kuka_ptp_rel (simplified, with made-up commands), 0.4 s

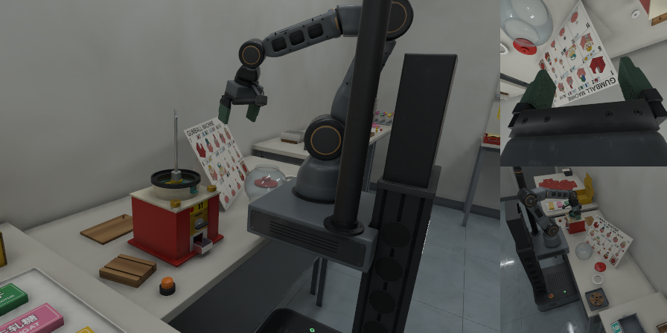R joints -18 -27 138 -12 56 42, 319 50 327, 28 -9 -96, 31 95 0, 94. Torso joints 475. Base. Camera -221 855 464, 50 -82 -29, -85 -53 5

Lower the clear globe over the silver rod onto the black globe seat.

PTP_REL {A1 23.35, A2 6.74, A3 3.49, A4 10.28, A5 -5.84, A6 -35.17}
